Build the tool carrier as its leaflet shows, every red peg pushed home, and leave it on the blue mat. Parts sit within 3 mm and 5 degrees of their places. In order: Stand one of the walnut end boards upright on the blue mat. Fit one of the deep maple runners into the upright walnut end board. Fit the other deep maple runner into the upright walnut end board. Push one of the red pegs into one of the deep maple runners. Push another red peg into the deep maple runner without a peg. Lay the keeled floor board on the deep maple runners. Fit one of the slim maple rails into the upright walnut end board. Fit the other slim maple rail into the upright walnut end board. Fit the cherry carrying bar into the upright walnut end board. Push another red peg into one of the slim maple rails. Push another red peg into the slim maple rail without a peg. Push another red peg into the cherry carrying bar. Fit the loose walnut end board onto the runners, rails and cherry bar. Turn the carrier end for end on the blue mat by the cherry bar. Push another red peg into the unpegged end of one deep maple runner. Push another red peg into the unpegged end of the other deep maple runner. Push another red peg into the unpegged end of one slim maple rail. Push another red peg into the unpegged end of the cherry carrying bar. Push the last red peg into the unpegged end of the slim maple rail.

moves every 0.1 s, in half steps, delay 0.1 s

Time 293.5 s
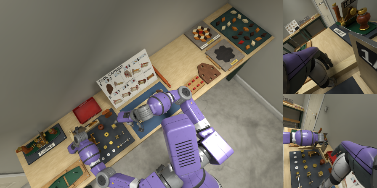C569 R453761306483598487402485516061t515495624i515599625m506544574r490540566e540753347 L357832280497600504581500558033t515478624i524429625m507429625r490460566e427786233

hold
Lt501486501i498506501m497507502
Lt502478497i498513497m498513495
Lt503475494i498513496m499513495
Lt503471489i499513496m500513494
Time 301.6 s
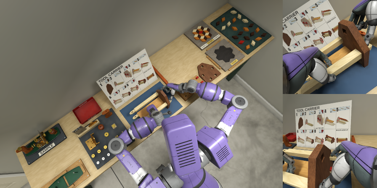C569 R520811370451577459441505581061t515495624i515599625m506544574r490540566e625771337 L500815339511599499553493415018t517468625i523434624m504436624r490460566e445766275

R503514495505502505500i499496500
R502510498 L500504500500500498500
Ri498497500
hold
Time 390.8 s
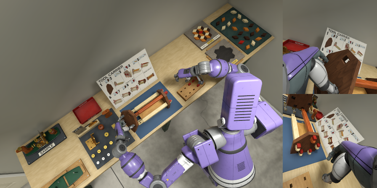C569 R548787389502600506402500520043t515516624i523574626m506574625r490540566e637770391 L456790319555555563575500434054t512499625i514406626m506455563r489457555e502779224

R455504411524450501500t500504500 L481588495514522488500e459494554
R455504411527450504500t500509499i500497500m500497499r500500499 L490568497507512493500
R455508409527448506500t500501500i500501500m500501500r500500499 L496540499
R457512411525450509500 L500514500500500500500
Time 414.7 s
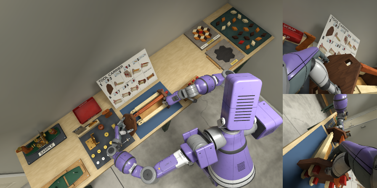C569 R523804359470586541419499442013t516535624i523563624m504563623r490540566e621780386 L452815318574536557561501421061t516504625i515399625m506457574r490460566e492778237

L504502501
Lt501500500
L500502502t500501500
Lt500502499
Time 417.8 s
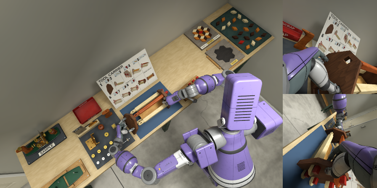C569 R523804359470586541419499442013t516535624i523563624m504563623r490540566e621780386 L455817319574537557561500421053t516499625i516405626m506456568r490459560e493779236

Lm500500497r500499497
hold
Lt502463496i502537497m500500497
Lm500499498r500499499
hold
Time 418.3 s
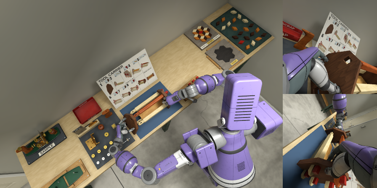C569 R523804359470586541419499442013t516535624i523563624m504563623r490540566e621780386 L455817319574537557561500421053t516499625i515405626m506456564r490458557e493779236

hold
R500500500500500500500 L500494500
L500486500
R500502502 L502478502
L505476503
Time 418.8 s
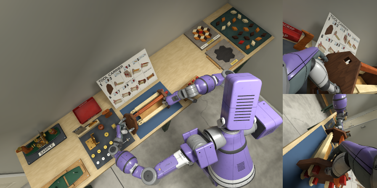C569 R523804359470586541419499441013t516535624i523562624m504563623r490540566e621780386 L455815319574537557561500421053t515499625i514405626m506456563r490458556e493778235

L505476505
L505478505
L503486504
hold
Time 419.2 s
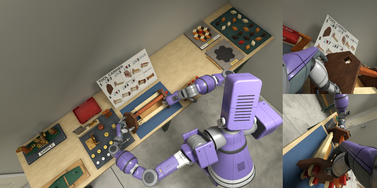C569 R523804359470586541419499441013t516535624i523562624m504563623r490540566e621780386 L456811320574537557561500421053t515499625i514405626m506456563r490458556e494777234

L500498500
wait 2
R500500500
Re498506502 L500498500e502508498
Re497510505 Le503516495
Re495514507 Le503522494
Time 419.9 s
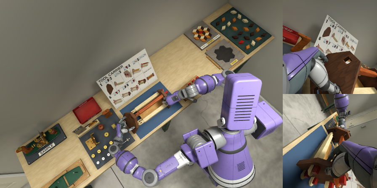C569 R523804359470586541419500441013t516534624i523562624m504563623r490540566e621780386 L456810320574537557561500421053t515499625i514405626m506456563r490458556e494778233

Re493516507 Le503526494
Re491518507 Le503528495
Re491518507 Le503530495
Re491520507 Le503532495
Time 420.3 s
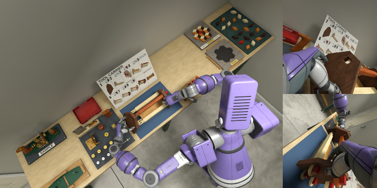C569 R523804359470586541419499442013t516534624i523562624m504563623r490540566e619783387 L456810320574537557561500421053t515499625i514405626m506456563r490458556e494783232

Re491520507 Le503534495
Re491518505 Le502532498
Re491518505 Le502530498
Re493514505 Le502524500
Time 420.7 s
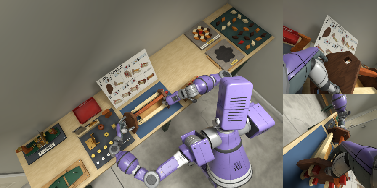C569 R523804359470586541419499441013t516534624i523562624m504563623r490540566e617787388 L456810320574537557561500421053t515499625i514405626m506456563r490458556e495790232

Re495512505 L500500500e500520500
R502502500e496510503 Le500516500
Re498508502 Lt501464497r499499500
hold
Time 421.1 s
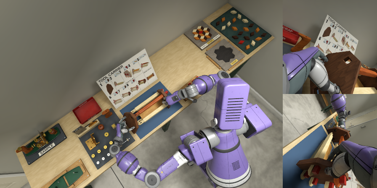C569 R523804359470586541419499442013t516535624i523563624m504563623r490540566e615789389 L456810320574537557561500421053t515499625i514405626m506456563r490458556e495794231

R500502500
hold
hold
L501500504500504500500
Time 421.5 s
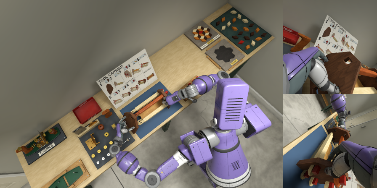C569 R523804359470586541419499442013t516535624i523563624m504563623r490540566e615790389 L456810320574537557561500421053t513499625i514405626m506456563r489457556e495795231

L499498508498508500500
L497498510496508503500t504464497
L499500510498506502500
L503502508
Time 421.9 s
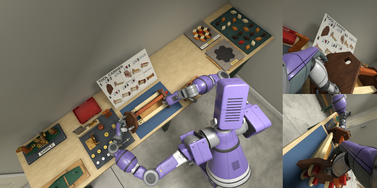C569 R523804359470586541419499442013t516535624i523562624m504563623r490540566e615790389 L456810321576538553558500418054t514499625i514405626m506456563r489457556e493794234

L507504507500502500500
L509506507
L509506507
L509504507
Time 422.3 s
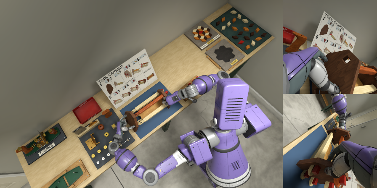C569 R523804359470586541419500442013t516534624i523562624m504563623r490540566e615790389 L457811323577538552556500417054t514499625i514406626m506456563r489457556e493793235

L509504507502500502500
hold
hold
hold
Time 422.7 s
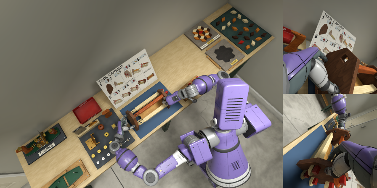C569 R523804359470586541419500442013t516534624i523562624m504563623r490540566e615790389 L458812324577538552556501417054t514499625i514406626m506456563r489457556e493794234

R502506502 L498504498
R503508504 L493508495
R503512504 L493512495498500502500
R503514504 L495514497
R503514504
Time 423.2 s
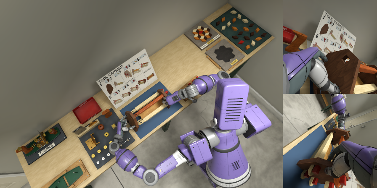C569 R524804359469586541419499441013t516535624i523562624m504563623r490540566e615790389 L457813323576538552556501417054t515499625i514406626m506456563r489457556e493794235

R503514504 L498504500
hold
hold
R503514506
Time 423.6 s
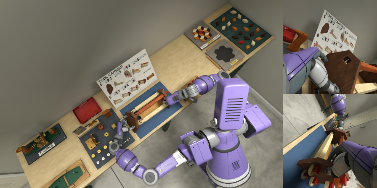C569 R524804359469586541419499441013t515535624i523562624m504563622r490540566e616790389 L457815323576539552556501417054t515499625i514406626m506456563r489457556e493794235

R505514505
R505514505
hold
hold
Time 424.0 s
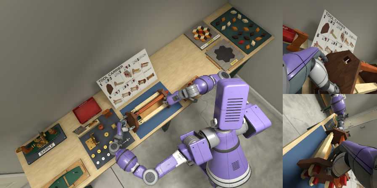C569 R524804359469586541419498441013t515535624i522563624m504563622r490540566e616791389 L457815323576539552556501417054t515499625i514406626m506456563r489457556e493794235

L505500505
L509500507
L509500509
L509500507
L509500507
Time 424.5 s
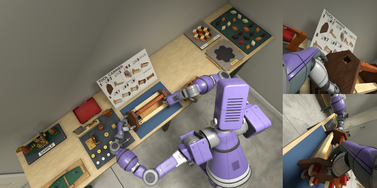C569 R524804359469586541419498441013t515535624i523563624m504563622r490540566e616791389 L458815324576539552556501417054t515499625i514406626m506456563r489457556e493794234

L509500507
L507500507
L509500507
L509500507
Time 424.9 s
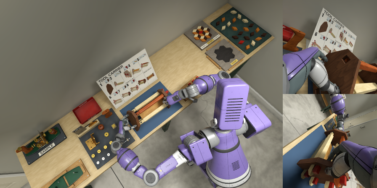C569 R524804359469586541419498441013t515535624i522563624m504563622r490540566e616791390 L459815325576539552556501417054t515499625i514406626m506456563r489457556e493794234

L507500507
hold
L503498504
hold
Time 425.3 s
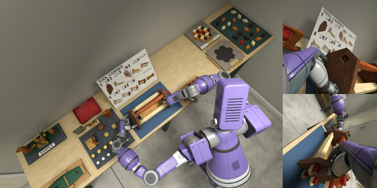C569 R524804359469586541419499441013t515535624i522563624m504563622r490540566e616791390 L461815326576539552556501417054t515499625i514406626m506456563r489457556e494794233

hold
L500502502t502472499i502528500
L500504502t501491501i501509501
Lt500501500i500499500
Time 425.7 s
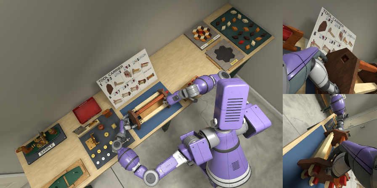C569 R524804359469586541419499441013t515535624i523563624m504563622r490540566e616791390 L461815326576539552556501417054t514500625i514405626m506456563r489457556e494794233

Lt500501500i500499500
Lt500501500i500498500
Lt500501500i500498500
Lt501506500i501496500m500500502r500501501
L500500502i502495500m500501506r500501505
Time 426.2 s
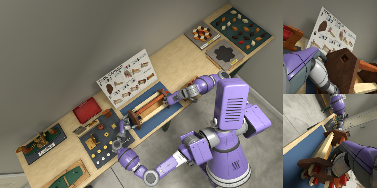C569 R524804359469586541419498441013t515535624i523563624m504563622r490540566e616791390 L461815326576539552556501417058t514502624i513402625m506456563r489457556e494794233

Lm500502507r501503507
Lt501503499i502497499m500501507r501502507
Lt501503499i502497499m500500505
Lr500500503
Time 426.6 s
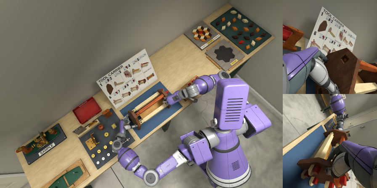C569 R524804359469586541419498441013t515535624i522563624m504563622r490540566e616791390 L461816326576539552556501417063t515507625i514399625m506457570r490460563e494794233

Li502496499m500499502
Li502495499
Li502494499
Lt501499500i501501500
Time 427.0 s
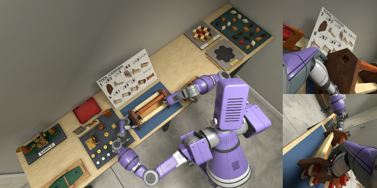C569 R524804359469586541419499441013t515535624i522563624m504563622r490540566e616791390 L461816326576539552556501417064t515507624i515399625m506456574r490460566e494794233

Lt500489502i500510502m500500499r500500499
Lt501475502i501524503m500500497r500500497
Lt502465500i502532501
Li502528501m500500497r500500497
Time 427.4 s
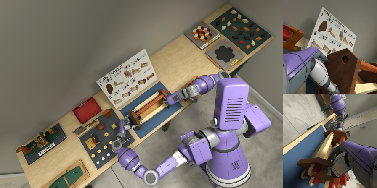C569 R524804359469586541419499441013t515535624i522563624m504563622r490540566e616791390 L461815326576539552556501417057t514503625i515406627m506456573r490460565e494794233

Lt502467500i502526501m500500497r500500497
L502500502500502500500t502468501i501524501m500500497
Lt502469501i501523501m500500497r500500497
Lm500500497
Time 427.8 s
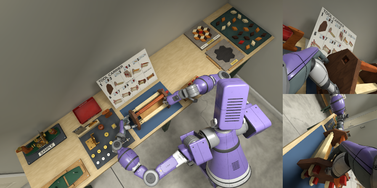C569 R524804359469586541419499441013t515535624i522563624m504563622r490540566e616791390 L461815326576539552556501417056t514503625i515408627m506456568r490460561e494794233

Lt502467500m500500497r500499497
Lm500500497
hold
Lt502469501m500499498r500499499
hold
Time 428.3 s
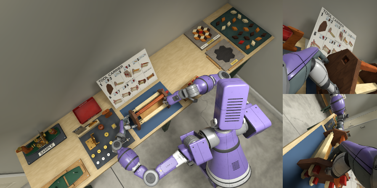C569 R524804359469586541419499441013t515535624i522563624m504563622r490540566e616791390 L461815326576539552556501417056t514503625i515408627m506456565r490459557e494794233

Lt500500499i502498500m500500501
Lt500499499i505490498m500501501r500501501
Lt500495499i507489498
Lt501494499i508489497
Lt500499500i507493498
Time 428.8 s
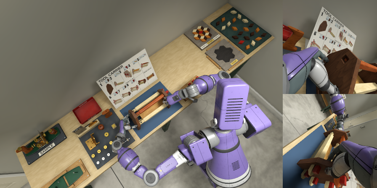C569 R524804359469586541419499441013t515535624i522563624m504563622r490540566e616791390 L461815326576539552556501417058t514503624i516403626m506456564r490458557e494794233

Lt499507499i503500500
Lt498510500i499506502
Li496509502
Lt499504500i495509501
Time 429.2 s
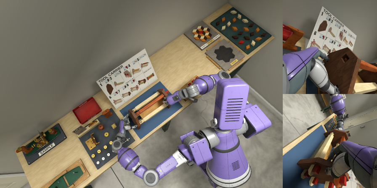C569 R524804359469586541419499441013t515535624i522563624m504563622r490540566e616791390 L461816326576539552556501417060t514503624i520399626m506456564r490459558e494794233

L502500502i496507501
Lt501497501i499506501
Lt502493501i502506501
Lt503489501i505506501
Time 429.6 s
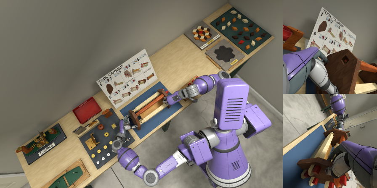C569 R524804359469586541419499441013t515535624i522563624m504563622r490540566e616791390 L461815326576539552556501417061t513508624i514406627m506456564r490459558e494794233

Lt503490500i506506501
L503502504t503489500i506506502
L501502504i506506502
L497500505t502492502i504506502
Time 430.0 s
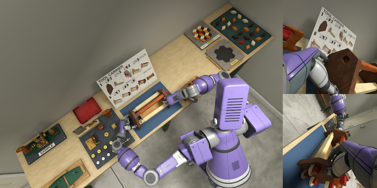C569 R524804359469586541419499441013t515535624i522562623m504563622r490540566e616791390 L461815326576539552556501417057t515502624i518405627m506456564r490459558e494794233

L494500501t501496502i500508501
L492498497t500498502i497508501
L489498493t500498502i494505501
L489498493i494499499
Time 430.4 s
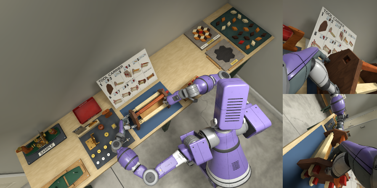C569 R524804359469586541419499441013t515535624i522563624m504563622r490540566e616791390 L460816326576539552556501417058t516505624i519408628m506456564r490459558e493794234

L489500493t500492501i493493497
L491500495t500496500i497493498
Lt500500498i503499500
Lt501496498
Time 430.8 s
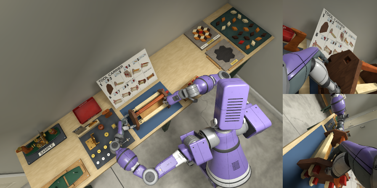C569 R524804359469586541419499441013t515535624i522563623m504563622r490540566e616791390 L458815324576539552556501417055t515500626i511403626m506456564r490459558e492793235

Lt499502498i505498500
Lt499504500m500500502r500500502
L494502499i499498499m500499508r500501508
L489506493r500501508
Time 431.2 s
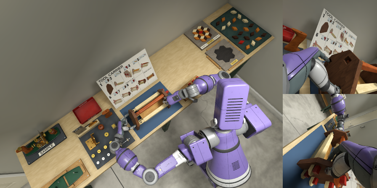C569 R524804359469586541419499441013t515535624i522563623m504563622r490540566e616791390 L458815324576539552556501417057t515501624i517401626m506456565r490459558e492793235

L489512491t500501500m500500506
L491520493498498502500m500501504
L495524497496496503500m500501502
L497526496496496503500
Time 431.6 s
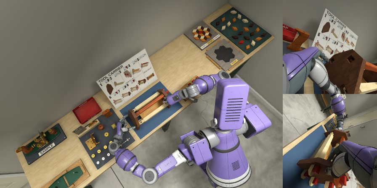C569 R524804359469586541419499441013t515535624i522563623m504563622r490540566e616791390 L456817323576539552556501417060t515504624i515402625m506456573r490460566e492793236

L500524498496496503500
L500522500
L505516503
L507508507
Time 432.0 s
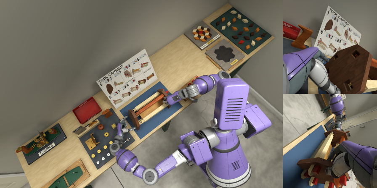C569 R524804359469586541419499441013t515535624i522563623m504563622r490540566e616791390 L455822322574542553558500419060t515504624i515402625m506457574r490460566e493794235

L509502509
L509500509
L509500509
L509500509
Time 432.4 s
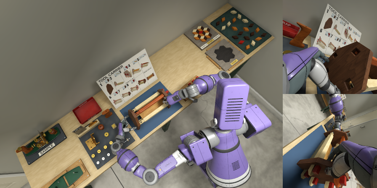C569 R524804359469586541419499441013t515535624i522563623m504563622r490540566e616791390 L457823324574542553558500419060t514505624i515402625m506457574r490460566e493794234

L511500509
L511500509t501499501
L511500509
L512502510
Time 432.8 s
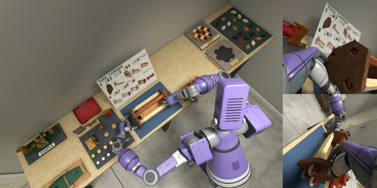C569 R524804360469586541419499442013t515535624i522562623m504563622r490540566e616791390 L459823325574542553558500419060t514505624i515402625m506457574r490460566e494794234

L509502509t502499500
Lt502495501i501506501
Lt501489502i500512502m500500497r500500497
Lt501483502i501518502
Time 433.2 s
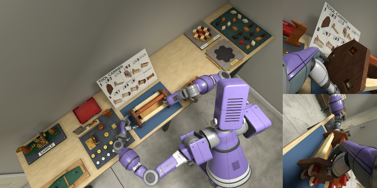C569 R524804360469586541419499442013t515535624i522562623m504563622r490540566e616791390 L461823326574542553558500419060t514504625i515402625m506457574r490460566e494794233

Lt501490501i501509501m500500497r500500497
L505500505t501498500i501501500m500500497r500500497
R498512500 L509500509t500504499i500494499m500500497r500500497
R496512501 L514500512500500498500t500506499i499493499m500500497r500500497
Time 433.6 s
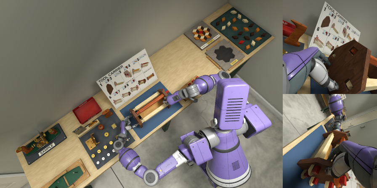C569 R524804360469586541419499442013t515535624i522562623m504563622r490540566e616791390 L461823326574542553558500419039t515491626i516417627m506456571r490460563e494794233

L516502514502498498500t501506499i500493499m500500497r500499498e505510495
L518502516502500498500t501506499i500494499m500500499
L516502514502500498500i500496500m500500501r500499501
L516500516502500498500t501504500i500497500m500500502r500500502
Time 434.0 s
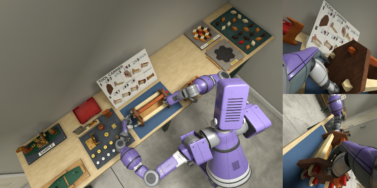C569 R524804359469586541419499442013t516534624i522562623m504562622r490540566e616790389 L464823329574541554559500419051t514498625i515408626m506456567r490459559e495795232

L516502514m500500503r500500503
L514502512t501502500i501499500
Lm500500502r500500502
Lt502497500i501502500
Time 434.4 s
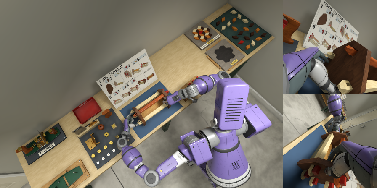C569 R524804359470586541419499442013t515534624i522562623m504562622r490540566e616790389 L467823331574539554559500419057t514503625i514405626m506457570r490459562e495795232

R498512500 Lm500500499r500500499
hold
Rt503522492i499491497m500491496 L502502502t502498501i501501501
Rt501508498i500497499m500497499 L489502493t502499501i501500501
R498510500t500499500i500501500m500501500 L473498484m500500501r500500501
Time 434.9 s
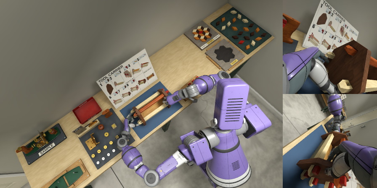C569 R524804360470586541419499442013t515533624i522561623m504562622r490540566e616790389 L467823331575539554558500419057t514502624i515405626m506456569r490459562e495795232

R500502498i500501500 L460484473t501502499i500497499m500500505r500501505
R501486496t501499500i500502500m500502500 L457464470t500502499
R509466489t501499500i500502500m500502500 L468432476
R516456484t500494500i500506501m500506501 L482402486
